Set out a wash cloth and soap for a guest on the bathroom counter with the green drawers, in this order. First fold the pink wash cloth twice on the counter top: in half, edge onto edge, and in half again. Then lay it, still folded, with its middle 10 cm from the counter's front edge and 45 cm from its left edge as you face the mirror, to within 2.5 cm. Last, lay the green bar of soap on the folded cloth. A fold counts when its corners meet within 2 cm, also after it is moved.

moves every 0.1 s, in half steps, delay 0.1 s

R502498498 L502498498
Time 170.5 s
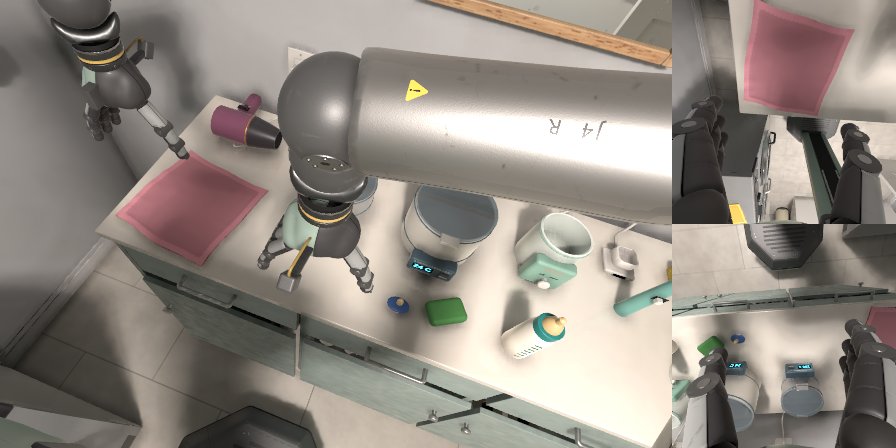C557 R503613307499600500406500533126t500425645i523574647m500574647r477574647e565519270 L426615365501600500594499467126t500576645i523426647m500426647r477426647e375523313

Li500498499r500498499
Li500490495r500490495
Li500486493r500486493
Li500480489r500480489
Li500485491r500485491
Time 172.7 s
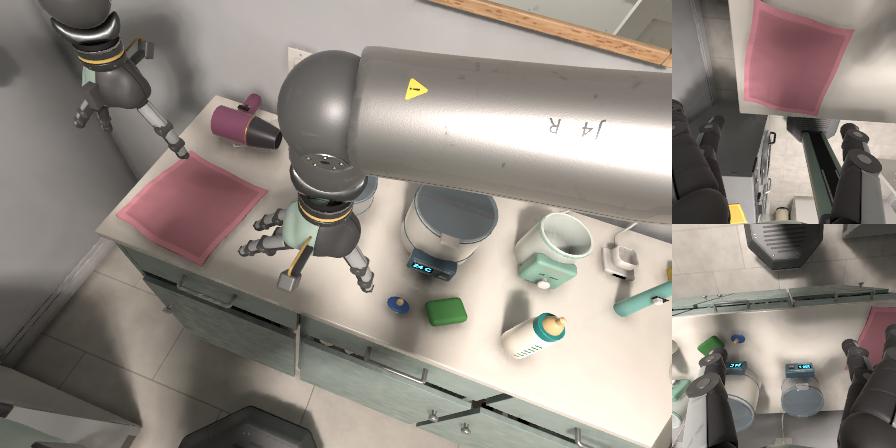C557 R503613307500600500406500533126t500424645i523602629m500574647r477602629e565519270 L426615365501600500594499467126t500576645i523398629m500426647r477398629e374523313

L478488505504492499500
L473484508504488499500
L467484507504486499500e488492486
R501500496 L461482507504484497500e483490482
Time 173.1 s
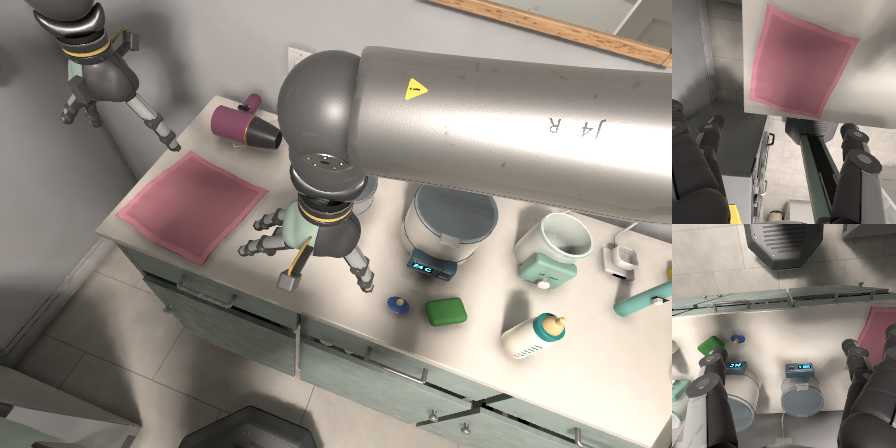C557 R503613307500600500406500533126t500424645i523602629m500574647r477602629e565519270 L420612367501600502597499475126t500576645i523398629m500426647r477398629e371523310

L457480510506484497500e479494481
L449478509506482497500e475496479
L445478508506478497500e472498476
L442478506505476495500e472500476
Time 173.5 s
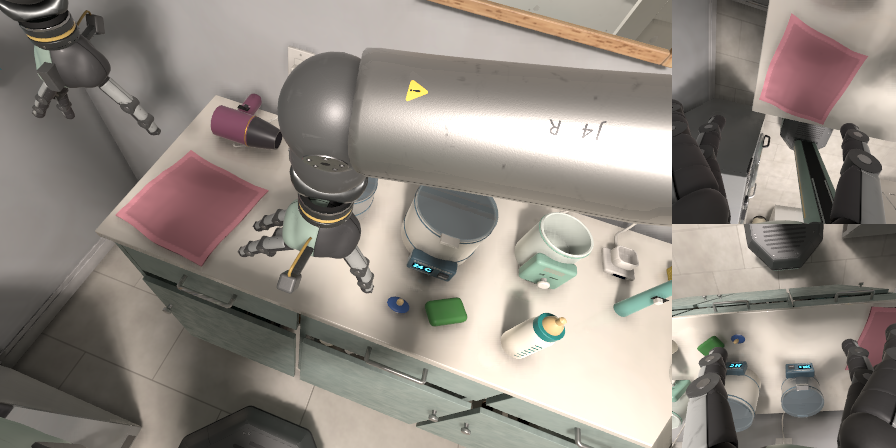C557 R503613307500600500406500533126t500424645i523602629m500574647r477602629e565519270 L410608370503600506599497488126t500576645i523398629m500426647r477398629e364522304

L438480505505474495500e468502472
L434482503505474493500e466504470
L434484501505474493500e465508468
L433488497505472491500e465512466
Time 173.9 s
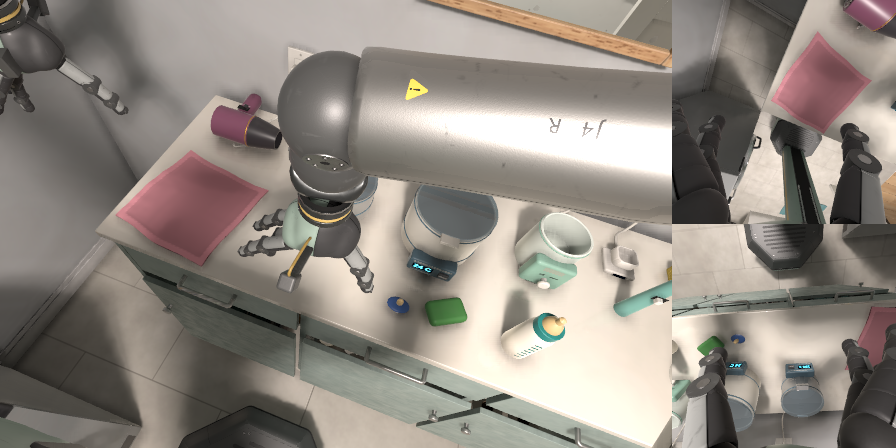C557 R503613307499600500406500533126t500424645i523602629m500574647r477602629e565519270 L396605372507599511599492507126t500576645i523398629m500426647r477398629e355523297

L432492493505470489500e463516465
L434498491502470488500e461522467
L438504488502470486500e461528469
L444510488500470486500e463532469
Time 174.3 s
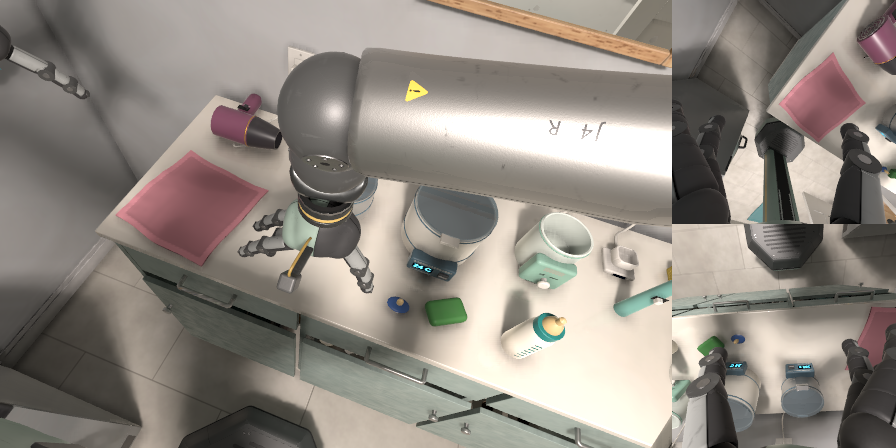C557 R503613307499600500406500533126t500424645i523602629m500574647r477602629e565520270 L383604371512598515595484526126t500576645i523398629m500426647r477398629e348527290

L450516487500470484500e466536472
R502498498 L458522486500472482500e468540474
L466530485497474480500e469548478
L474536485495474480500e473550483
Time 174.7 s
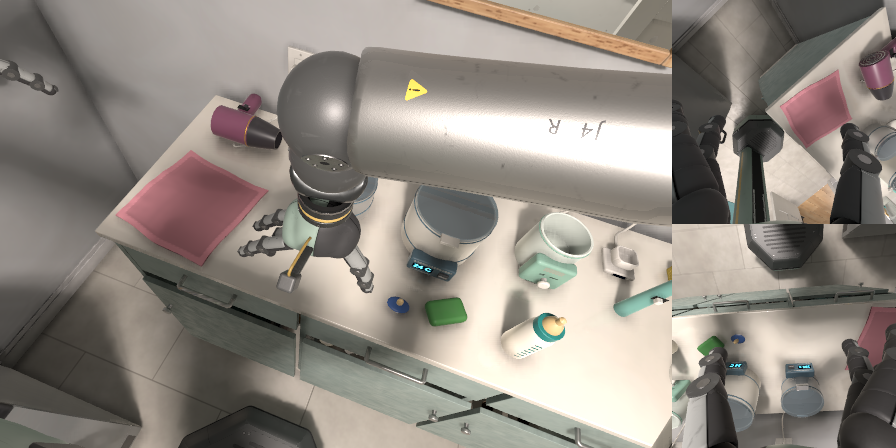C557 R503613307499600500406500533126t500424645i523602629m500574647r477602629e565520270 L370609369523596519582471549126t500576645i523398629m500426647r477398629e338538282

L484540490495476480500
L499542492495478478500
L511546492493480479500
L524548495491484479500e491560507
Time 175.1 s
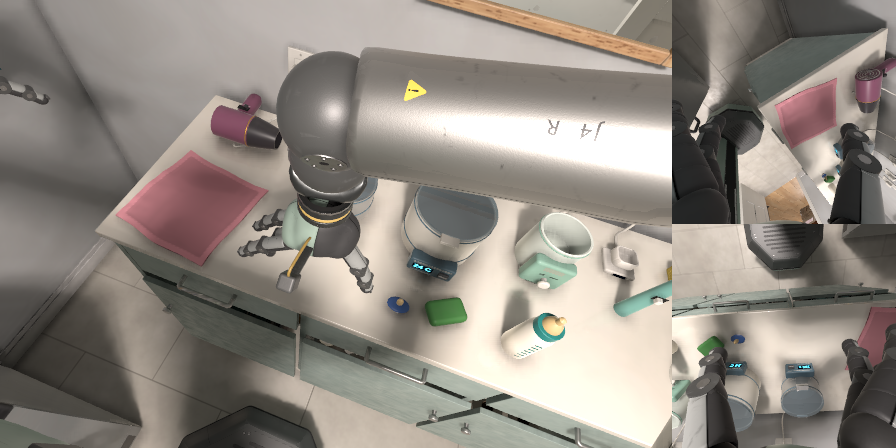C557 R503613307499600500406500533126t500424645i523602629m500574647r477602629e565520270 L368618368535592520567461563126t500576645i523398629m500426647r477398629e333550279

L536548499491486477500e496570517
L547546504491488477500e499570520
L557540506491492481500e508564527
L568536509492494483500e513560535
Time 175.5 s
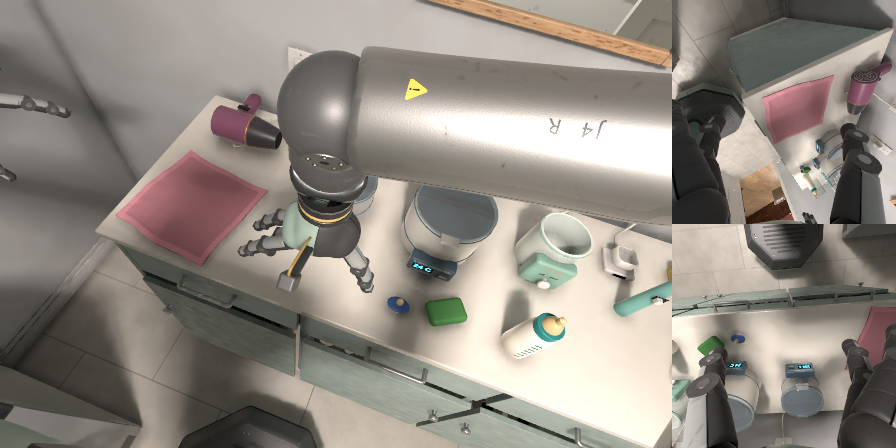C557 R503613307500600500406500533126t500424645i523602629m500574647r477602629e565519270 L375627369547587518554456572126t500576645i523398629m500426647r477398629e333561281

L578532511490496483500e518558540
L585524515490500485500e527550547
L592514520492502487500e531540552
L593510517492504489500e535532552
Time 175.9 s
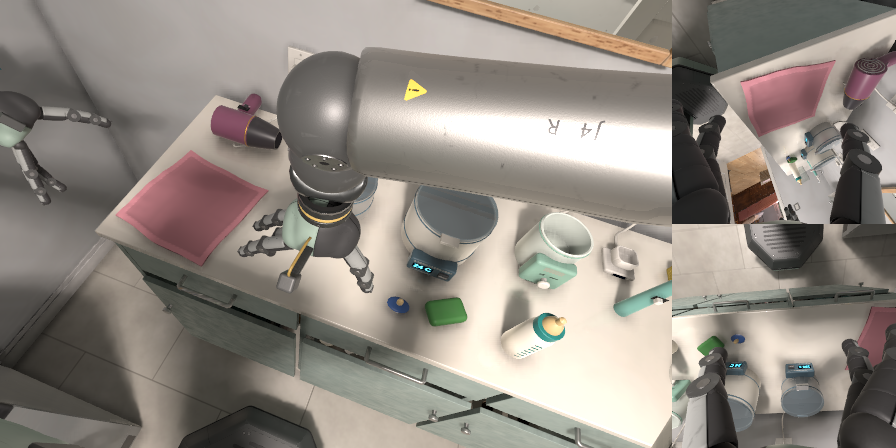C557 R503613307500600500406500533126t500424645i523602629m500574647r477602629e565520270 L394635372558581512546456577126t500576645i523398629m500426647r477398629e338574292

L593502515493504493500e538522553
L595494517493506495500e544514558
L593488517495508497500e546504558
L591484516496508501500e548490558
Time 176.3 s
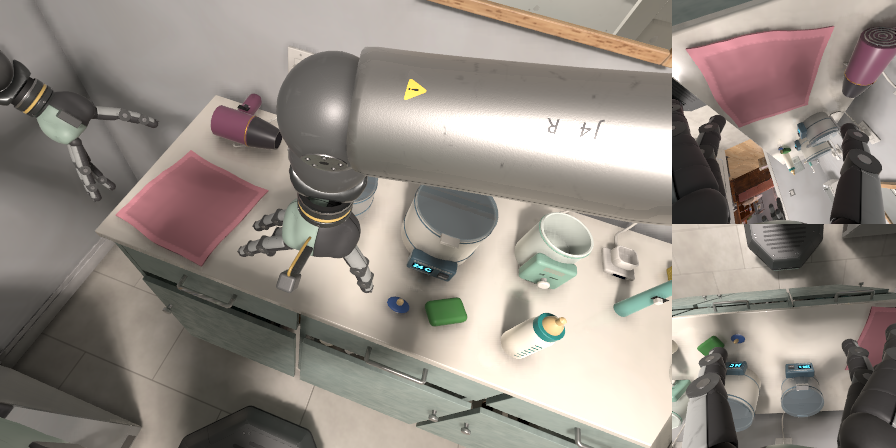C557 R503613307500600500406500533126t500424645i523602629m500574647r477602629e565519270 L414635377563578505547458577126t500576645i523398629m500426647r477398629e347577304

L585478513497506505500e548482556
L579472513499506506500e550476552
L570470512501506508500e549472548
L562470512501506510500e550466544
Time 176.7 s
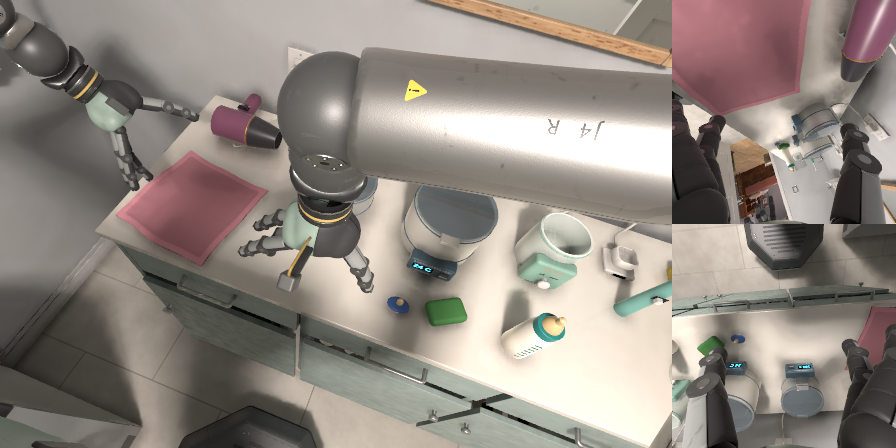C557 R503613307500600500406500533126t500424645i523602629m500574647r477602629e565519270 L432631380560580500553461576126t500576645i523398629m500426647r477398629e357572315

L552474509500506512500e552462541
L539480507500504516500e547456536
L525488507501500520500e544452528
L509496505499498522500e539454523
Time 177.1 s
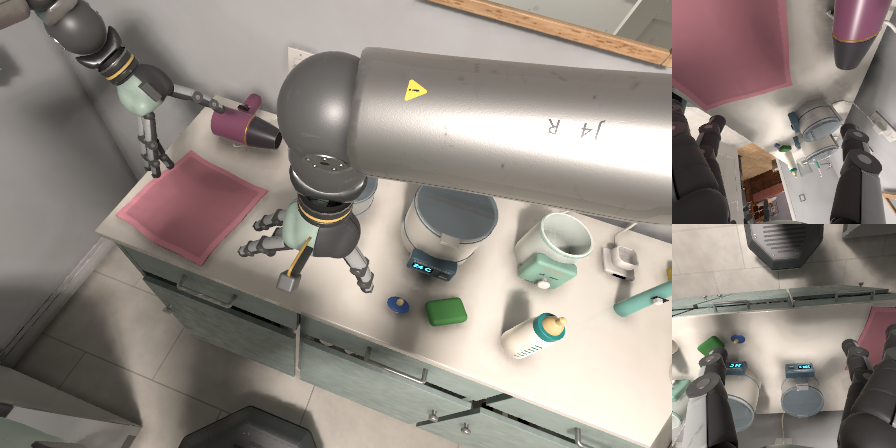C557 R503613307500600500406500533126t500424645i523602629m500574647r477602629e565519270 L441627382553585497558466574126t500576645i523398629m500426647r477398629e364565321

L490504501497496525500e539460519
L476510501497494525500e532464514
L468514500497492523500e528468510
L460514500497492523500e525470509
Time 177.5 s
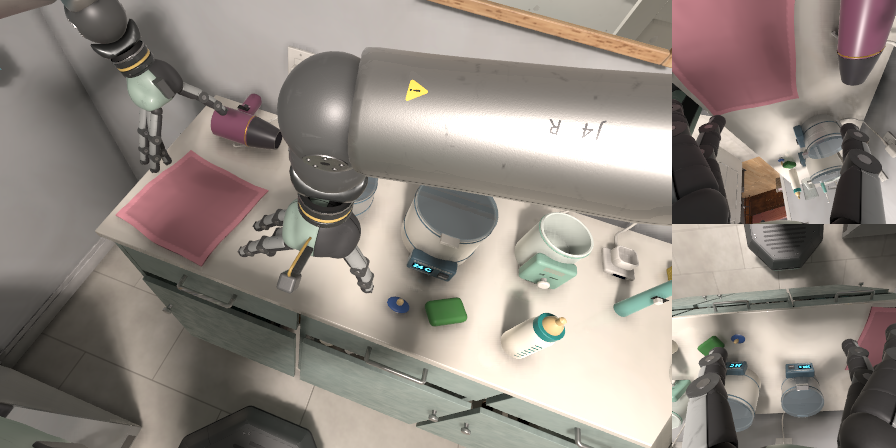C557 R503613307500600500406500533126t500424645i523602629m500574647r477602629e565519270 L439629384535594497561479577126t500576645i523398629m500426647r477398629e372554324

L458510500497492523500e525470507
L456508500497490523500e523472505
L454504500499490520500e521476505
L454502502498490518500e519476503
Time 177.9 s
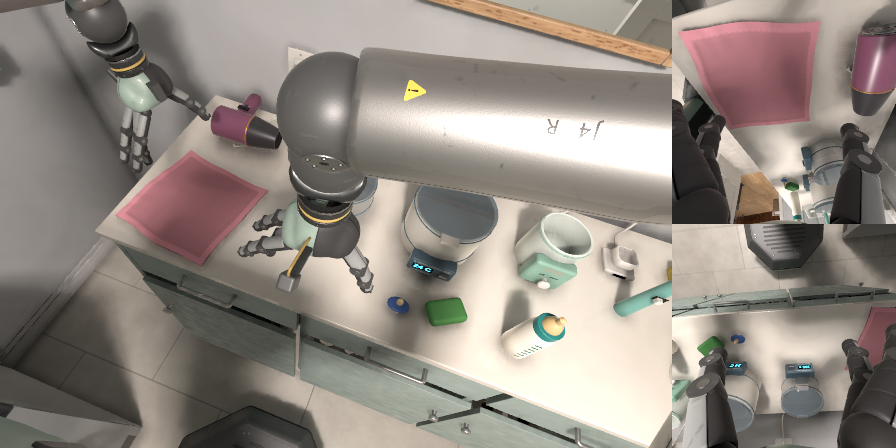C557 R503613307500600500406500533126t500424645i523602629m500574647r477602629e565519270 L430631384522598497559490580126t500576645i523398629m500426647r477398629e375549325

L458500502498492518500e518478502
L462496501500492516500e518478502
L464494501500492514500e514482500
L468494500502494512500e512486502
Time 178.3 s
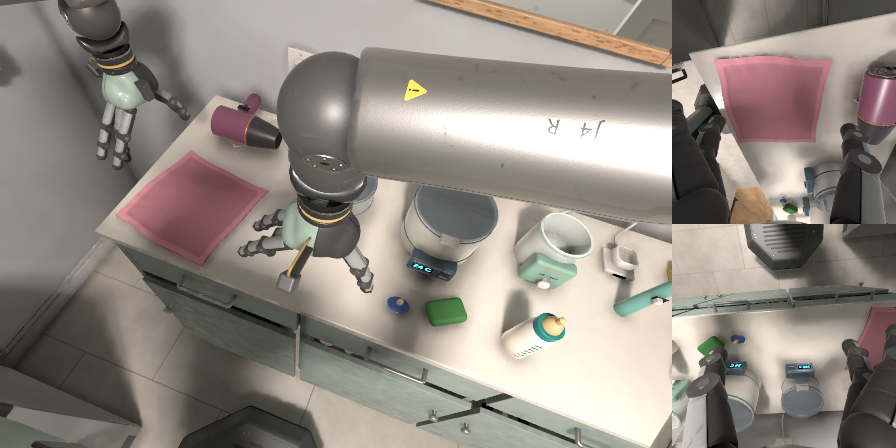C557 R503613307500600500406500533126t500424645i523602629m500574647r477602629e565519270 L419632386508600497553498585126t500576645i523398629m500426647r477398629e378543324

L472494500501494510500e512488502
L476494499501494508500
L480494499501496508500
L486494498501498506500
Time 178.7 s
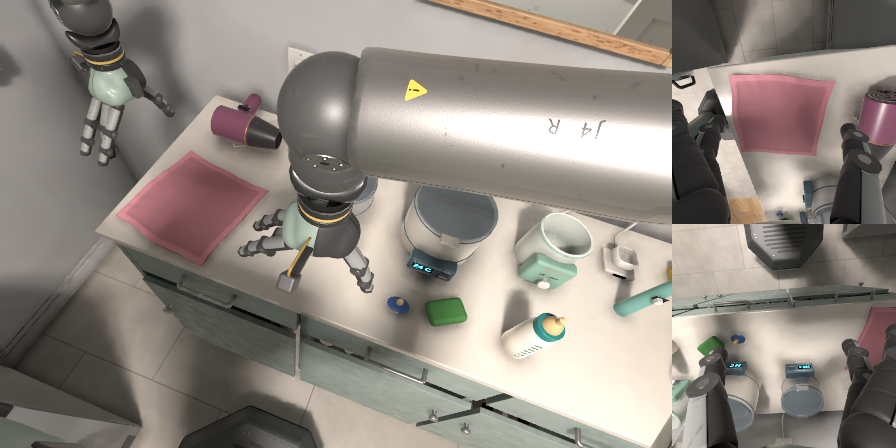C557 R503613307500600500406500533126t500424645i523602629m500574647r477602629e565519270 L413631386502600498549501587126t500576645i523398629m500426647r477398629e378541324

L494496499
hold
L499498496500500502500
hold
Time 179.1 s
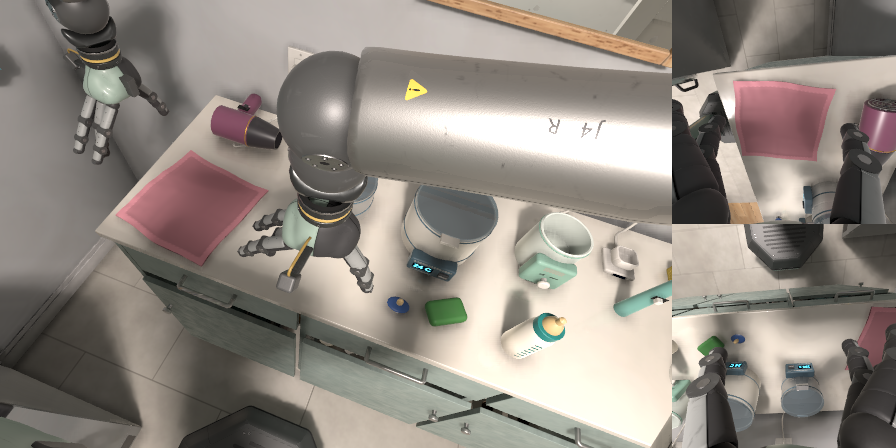C557 R503613307500600500406500533126t500424645i523602629m500574647r477602629e565519270 L411631387499600498548502587126t500576645i523398629m500426647r477398629e379541324

L501496496
hold
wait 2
L503496494
hold
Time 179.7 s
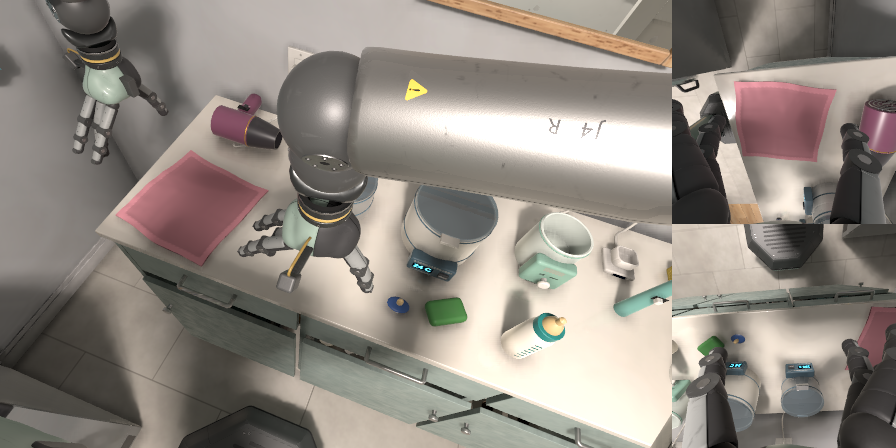C557 R503613307500600500406500533126t500424645i523602629m500574647r477602629e565519270 L411631386499600498548503587126t500576645i523398629m500426647r477398629e379540324

hold
hold
R488504514504488501500t500503500m500497500 Lt500497500m500503500
R472508532506476503500t500506500m500494500 L501502496t500493500m500507500
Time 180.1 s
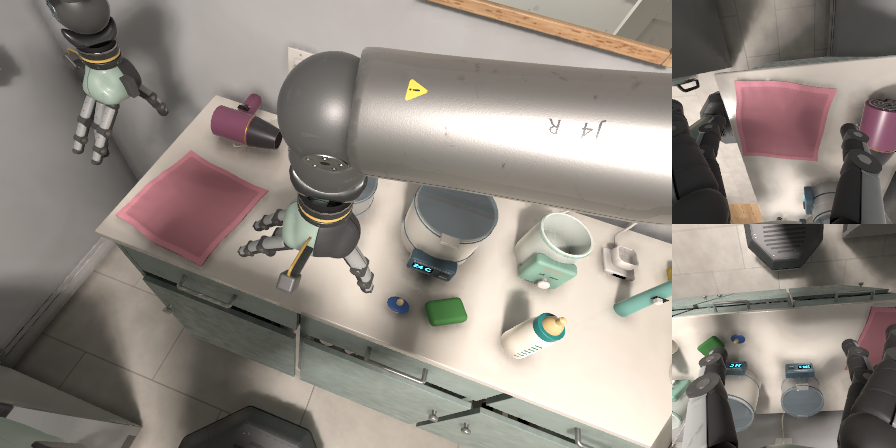C557 R503613307500600500406500533126t500424645i523602629m500574647r477602629e565519270 L411630386499600498548503587126t500576645i523398629m500426647r477398629e378540324

R467510539506470503500t500509500m500491500 L500504498t500491500m500510500
R465512539508470503500t500511500m500490500 L500504498t500489500m500510500
R467512537508470503500t500510500m500489500 L501502496t500490500m500510500
R469510537509470505500t500508500m500489500 L503502495t500492500m500511500
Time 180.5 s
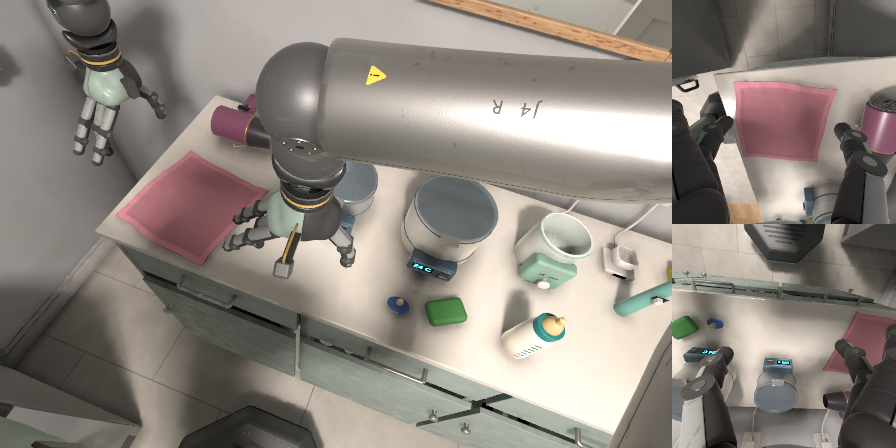C557 R495616316497600505401496511110t500435645i523602629m500563647r477602629e557521275 L411632386499600498548503587110t500565645i523398629m500438647r477398629e378541324

R469508537509470505500t500506499m500489499 L501502496t500494500m500511500
R469510537508472503500t500506499m500489499e470506516 L501502496t500494500m500511500
R467510539508472503500t500506500m500489500e468506517 L501502496t500494499m500511500
R467510539509472505500t500507500m500489500e472510518 L500502498t500493499m500511500
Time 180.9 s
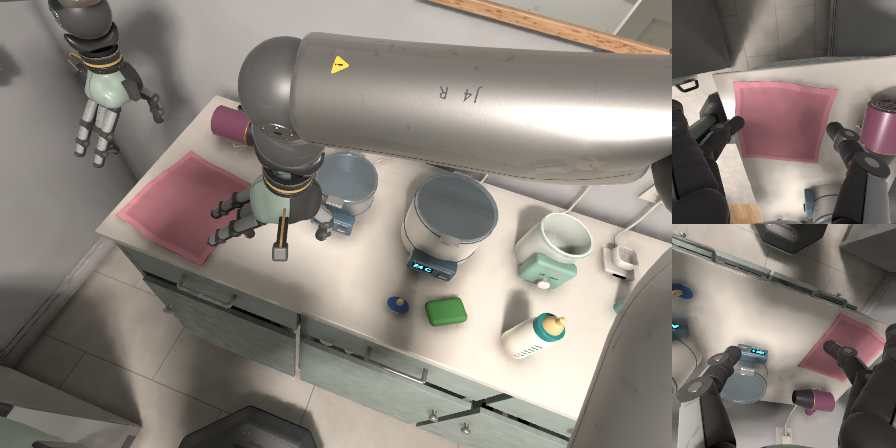C557 R488618325493599509401494488089t500443645i523602629m500549646r477602629e551523279 L411633386499600498548503587089t500557646i523398629m500450647r477398629e378542324

R467510537509470505500t500508500m500489500 L500502498t500492499m500511500
R469510537508470503500t500509500m500489500 L502504498t500492500m500511500
R471510536506472503500t500509500m500495500 L503504495t500491500m500505500
R467510537507472505500t500509500m500496500 L501502496t500491500m500505500
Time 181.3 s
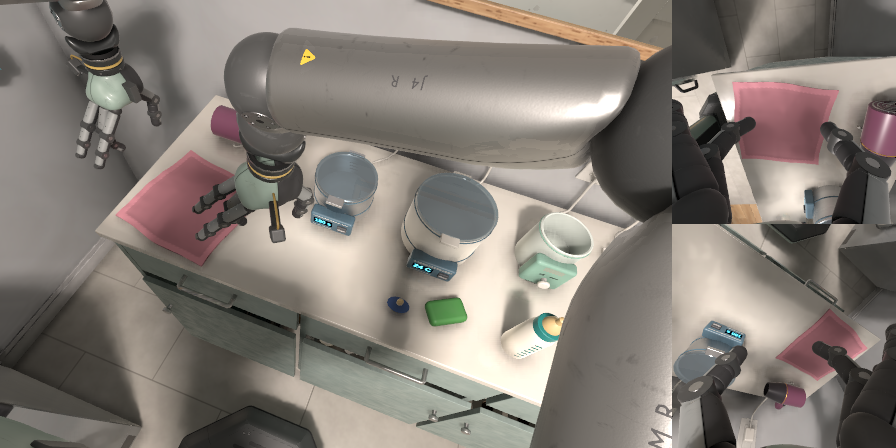C557 R480620334487598513406492466069t500450645i523602629m500537646r477602629e546525282 L411634386499600498548503587069t500549645i523398629m500463647r477398629e378542324

R469512537509472505500t500509500 L499504496t500491500m500502500
R469516537508470503500t500509500m500498500 L502506498t500491500
R470522534508472503500t500499500m500498500 L502510498t500498500m500505499
R470528534508474503500t500506499i500499501m500487498r500499501 L501514496t500490499i500504503m500518496r500504503
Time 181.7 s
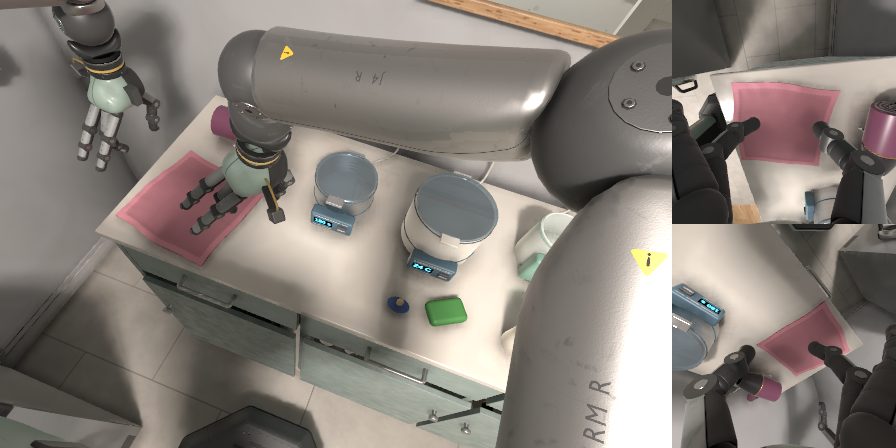C557 R473624343482597514416492446057t500460645i523602629m500535646r477602629e540529286 L411635386499600498549503587057t500540645i523398629m500465647r477398629e378543325

R472536534508472503500t500501499i500500501m500499500r500500501 L501518496t500498500i500500499m500500499r500500499
R474540530507472505500t500505500e470532518 L501522496t500497499i500499499m500500501r500499499
R476546528507476505500m500506501 L501526496t500499500m500491502
R476552528508476503500 L501528496
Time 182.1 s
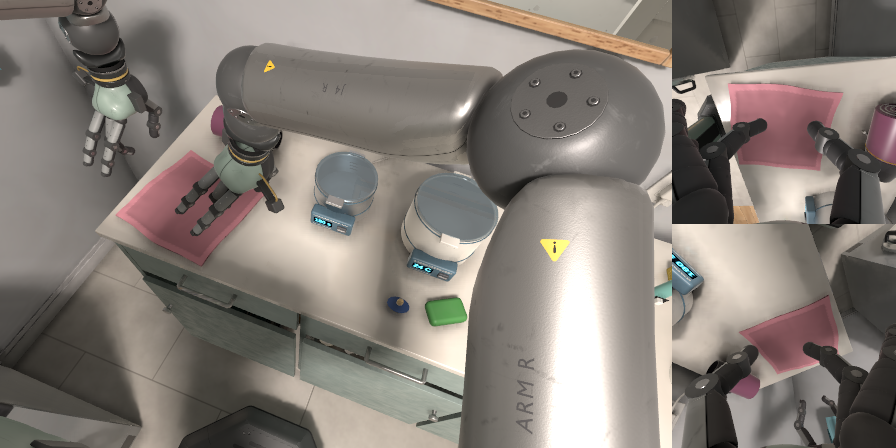C557 R466633351476596515430493429052t500462645i523603629m500532646r477603629e533536290 L411640386499600498548503587048t500536645i523398629m500470646r477398629e378546325

R478554527508474503500 L500530498e511512509
R478558527506474503500t500501500 L500534498m500498500
R476560528506476503500e470566518 L501534496
R477554523506478503500e476570515 L501530496500498500500e503534510
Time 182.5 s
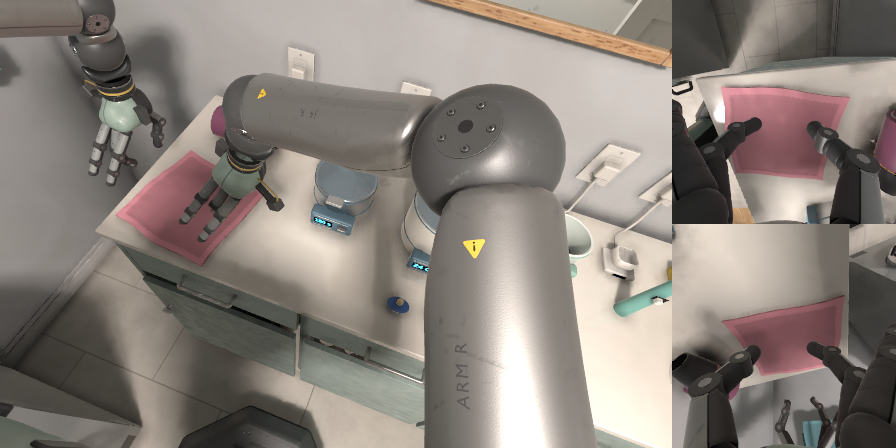C557 R460645358471595514445496417052t500464645i523602629m500534647r477602629e527547294 L411648386499600498548503587051t500535645i523397629m500467647r477397629e379549326

R487532512506486501500e485548510 L502516498
R498508502e494518503 L499504496
hold
hold
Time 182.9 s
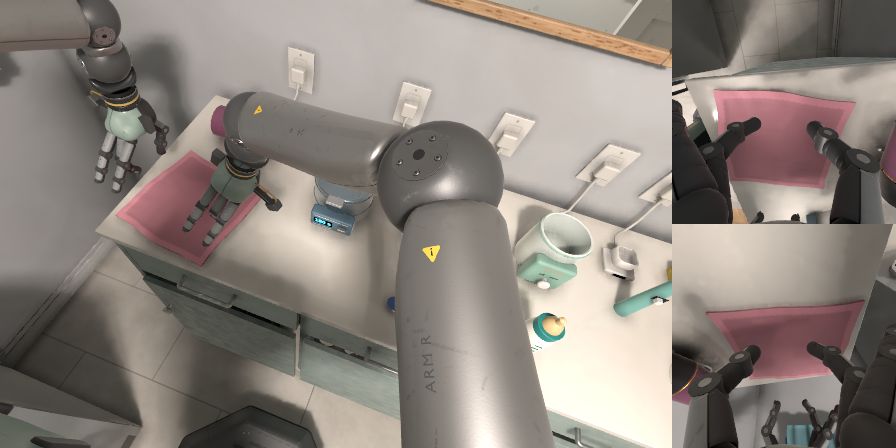C557 R458652361469594515452498412052t500464645i523602629m500534647r477602629e526553295 L411652386499600498548503588052t500535645i523397629m500466647r477397629e378552327

hold
hold
L502500498
R503498495 L502500498
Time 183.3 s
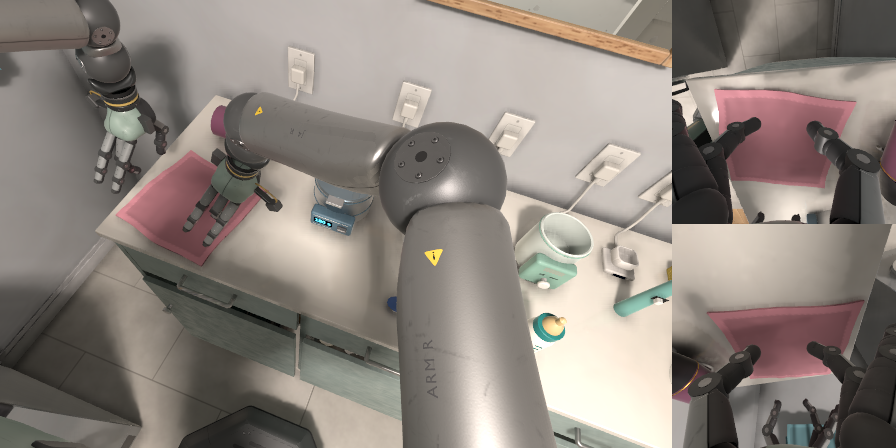C557 R458652361469594515452498412052t500464645i523602629m500534647r477602629e526553295 L411652386499600498548503588052t500535645i523397629m500466647r477397629e379552327

hold
hold
hold
hold
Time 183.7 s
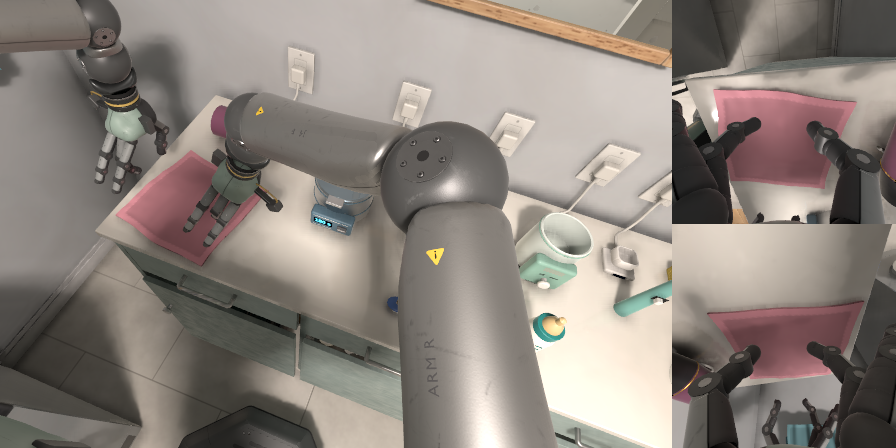C557 R458651360469594515452498412052t500464645i523602629m500534647r477602629e526553295 L411652386499600498548503588052t500535645i523397629m500466647r477397629e379552327

R495532497e489538506 L500530500500502500500
R491566495498500502500e485566508 L499562504e514552514
R491568495e483562506 L497566505e514554512
R496552499e486552502 L498554502
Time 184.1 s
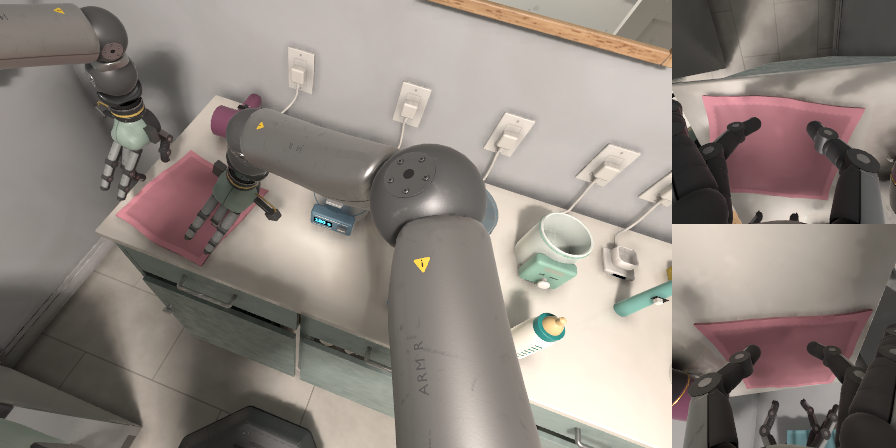C557 R457661360468594514452497413052t500464645i523602629m500534647r477602629e525559296 L411660387499600497548503587052t500535645i523397629m500466647r477397629e380557328

R497538494e490544501 L502536498
R501526494e492534499 L501524496
R501512496 L501510496
hold
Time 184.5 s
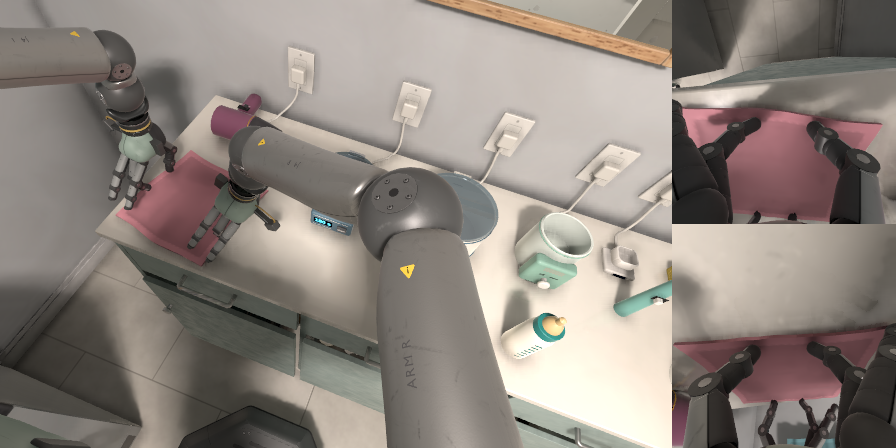C557 R456668360468594514452497412052t500464645i523602629m500534647r477602629e524568296 L410668388499600498548503587052t500535645i523397629m500466647r477397629e382562329

Lt500501500
hold
Rt500502500m500498500 L500502498t500499500m500502500
R501504496t500505500m500495500 Lt500495500m500505500
R501506496 L500504498
Rt500505500m500495500 Lm500505500
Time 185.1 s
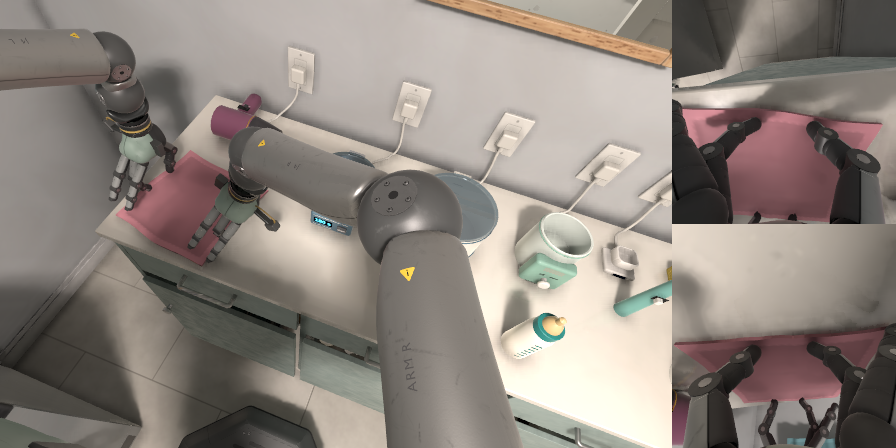C557 R456668360468594515452497413050t500465645i523602629m500533647r477602629e523568296 L411668388499600498549502587050t500535645i523397629m500467647r477397629e381563329

Rt500505500m500495500 Lt500495500m500505500
Rt500505500m500495500 Lm500505500
Rt500505500m500495500 L499504494m500505500
Rt500505500m500495500 Lt500495500m500505500
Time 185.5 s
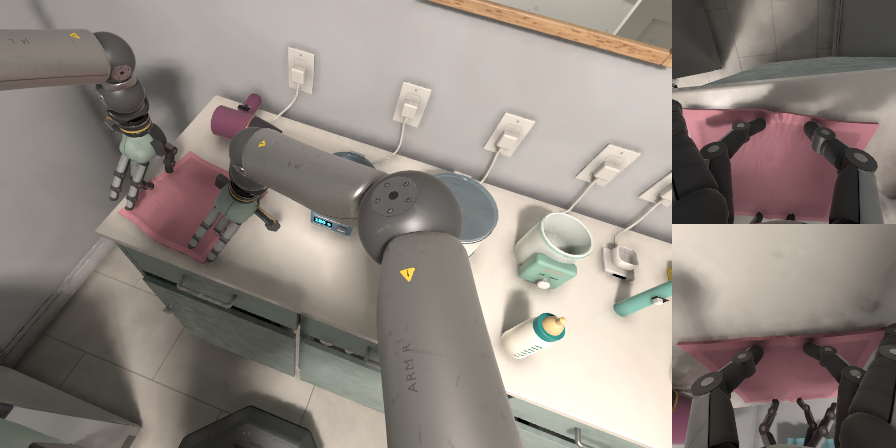C557 R457668361468594515452498413042t500468645i523602629m500528647r477602629e523568296 L411669388499600498548502587041t500531645i523397629m500473647r477397629e381563329

Rt500505500m500495500 Lm500505500
Rt500505500m500495500 Lm500505500
Rt500505500m500495500 Lt500496500m500505500
Rt500505500m500495500 Lt500496500m500505500
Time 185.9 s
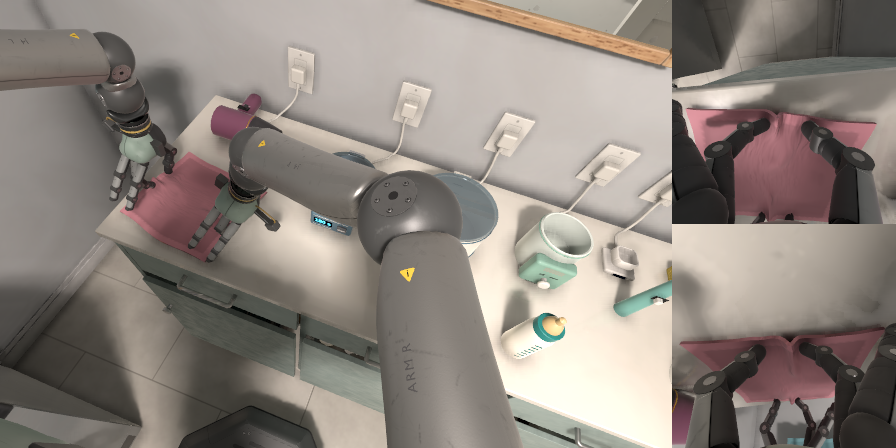C557 R456668361468594515452498413035t500471645i523602629m500524647r477602629e523568296 L411669388499600498548502587033t500528645i523397629m500478647r477397629e381563329

Rt500505500m500495500 Lt500496500m500505500
Rt500505500m500495500 Lt500496500m500505500
Rt500505500m500495500 Lt500496500m500505500
Rt500506500m500495500 Lt500496500m500505500
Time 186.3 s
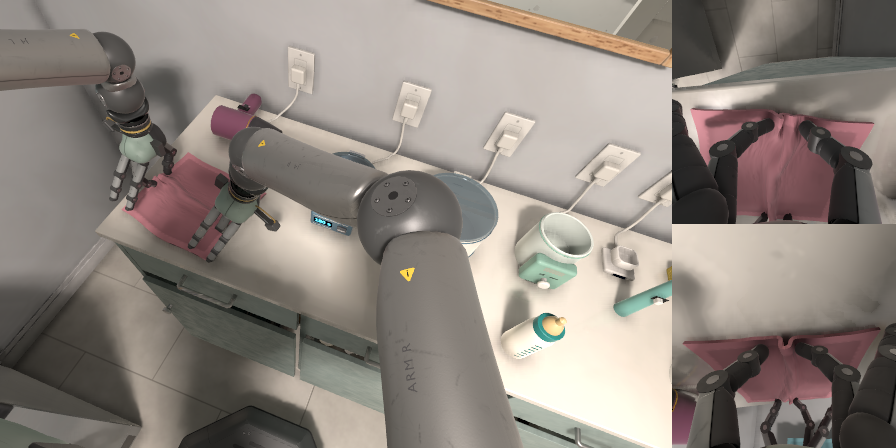C557 R456668361468594515452498413027t500474645i523602629m500519647r477602629e523568296 L411669388499600498548502587025t500526645i523397629m500483647r477397629e381563329

Rm500495500 Lt500496501m500505500
Rt500506500m500495500 Lt500496501m500505500
Rt500506500m500495500 Lt500496500m500505500
Rm500495500 Lt500495500m500506500
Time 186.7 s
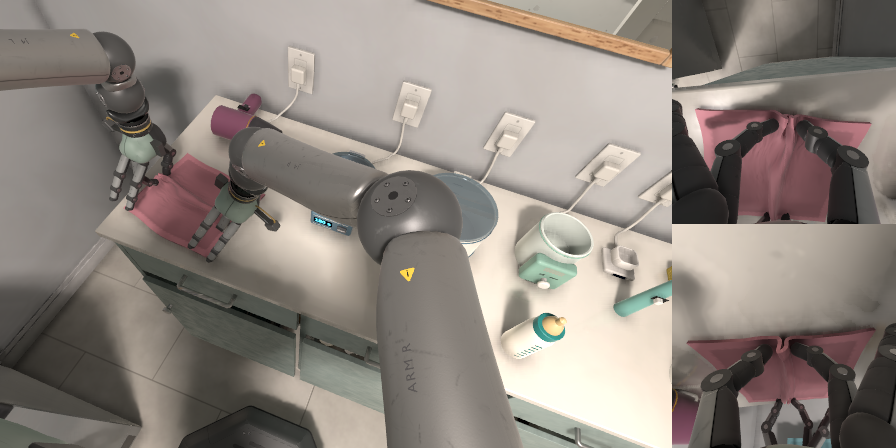C557 R456668361468594515452498413017t500479645i523602629m500514647r477602629e523568296 L411668388499600498548502587017t500523645i523397629m500488647r477397629e381563329

Rt500506500m500495500 Lt500494500m500506500
Rt500505500m500495500 Lm500506500
Rt500506500m500495500 Lt500495500m500507500
Rt500506500m500495500 Lt500500499m500507499
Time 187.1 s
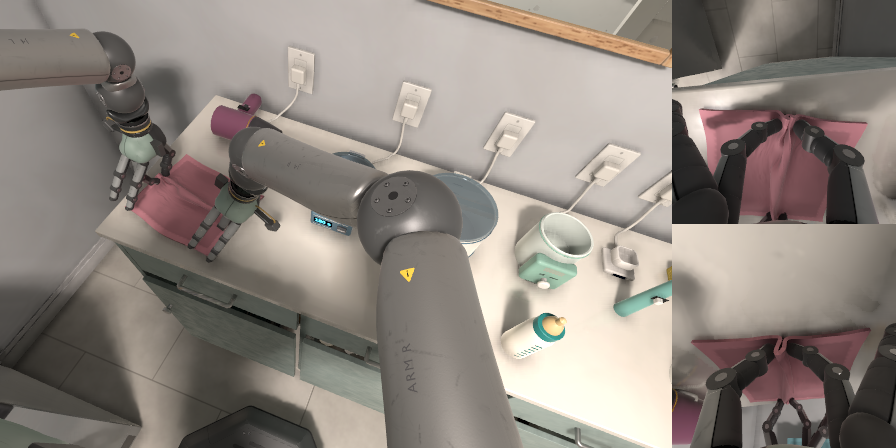C557 R456668360468594515452497413008t500483645i523602629m500509647r477602629e523568296 L411668388499600498548502587009t500519645i523397629m500492648r477397629e381563329

Rt500501500m500494500 Lt500499500m500503499
Lt500488496i500503503m500518491r500503503
Rt500508497m500490496 Lt500478491i500506505m500530481r500506505
Rt500519492i500497502m500476486r500497502 Lt500471485i500506505m500538471r500506505
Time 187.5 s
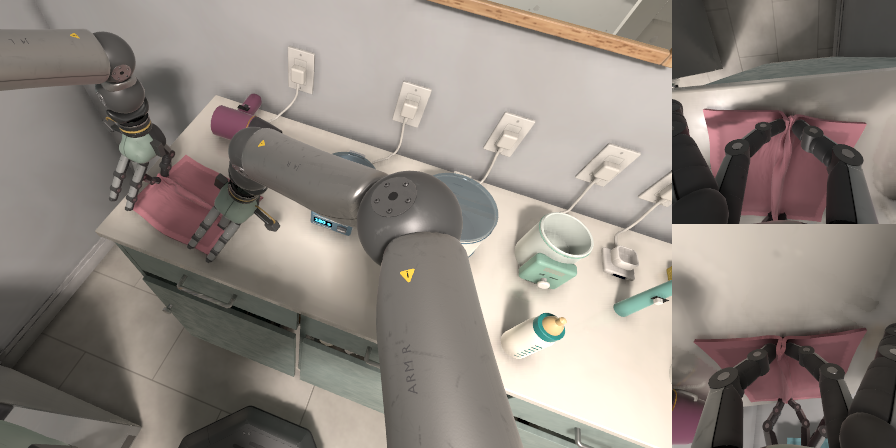C557 R456668360468594515452497412005t500484646i523602629m500507648r477602629e523568296 L411668387499600498548502587004t500517645i523398630m500496647r477398630e382563329

Rt500528486i500494505m500465475r500494505 Lt500473486i500506505r500506505
Rt500529485i500494505m500463473r500494505 Li500506505m500537472r500506505
Ri500494505r500494505 Li500507505r500507505
R501500494t500527485i500494505r500494505 L499498496i500507505r500507505
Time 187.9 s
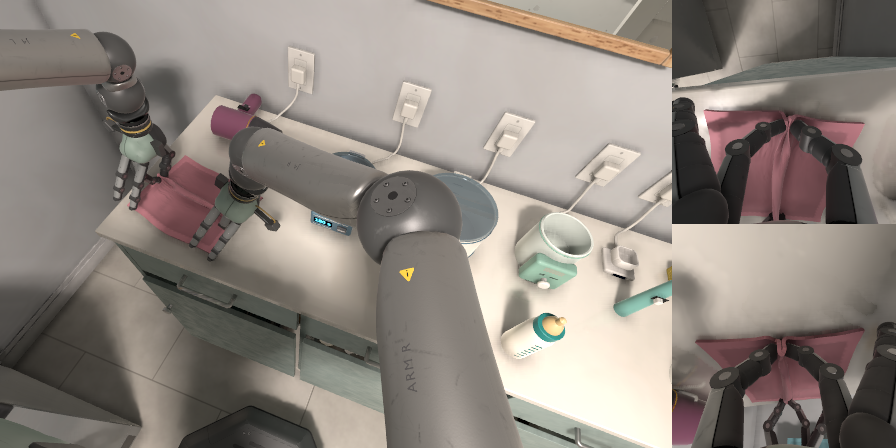C557 R456668361468594515452497413001t500487645i523596634m500505646r477596634e523568296 L411669388499600498548502587003t500516644i523407637m500496646r477407637e382563329

R501470496i500493505r500493505 L499468496i500507504r500507504
R502436498i500493505r500493505 L502434498500500500500i500507504r500507504
R505416505504498497500 L504414499504498497500
R508418511508494497500i500496503r500496503 L506416499508494497500i500506503r500506503
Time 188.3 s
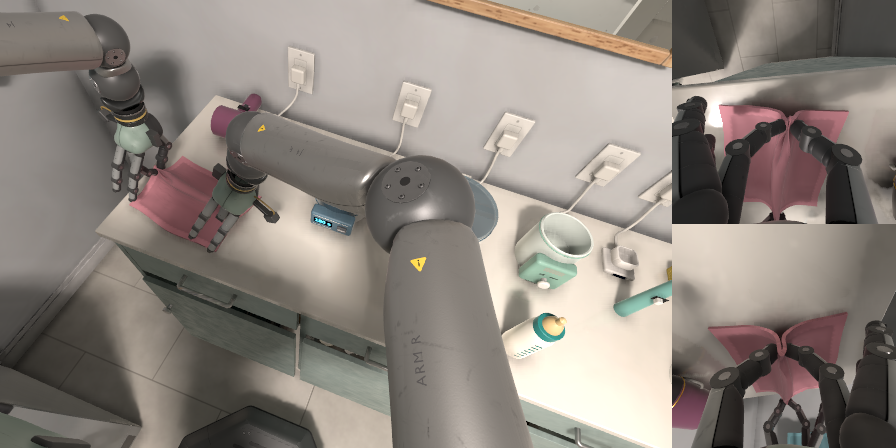C557 R456660361469594515452497412001t500487645i523590640m500505646r477590640e525564296 L411660388499600498548502587003t500516644i523414641m500496646r477414641e380559329

R514424526511490494500i500498501 L507424505513490494500i500506503r500506503
R522432541517486492500i500499500r500499500 L508432511517486492500
R525436553523482489500i500501499r500501499 L508436515523482491500i500504502r500504502
R525442553525482489500 L508442517525480489500i500503501r500503501
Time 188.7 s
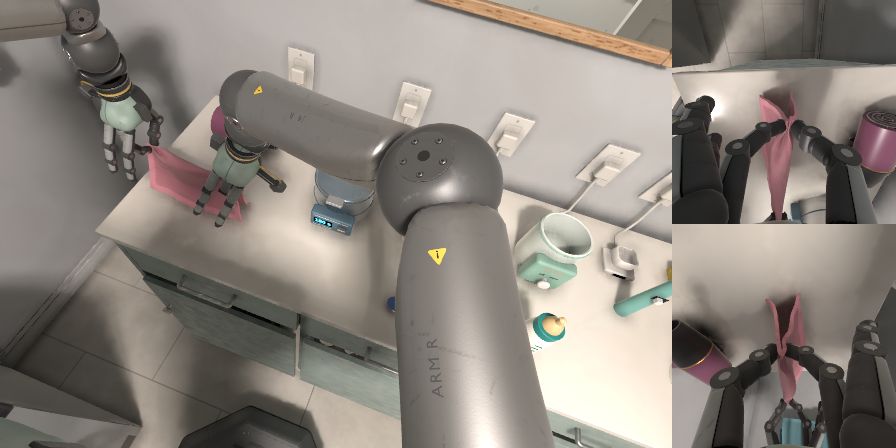C557 R461642370473593524462512408001t500487645i523584643m500505646r477585643e525551295 L412642391505599512539487591003t500516644i523420644m500496646r477420644e370552322

R517462534517488494500 L505462509517488492500
L504486499506496497500
L504498497
hold
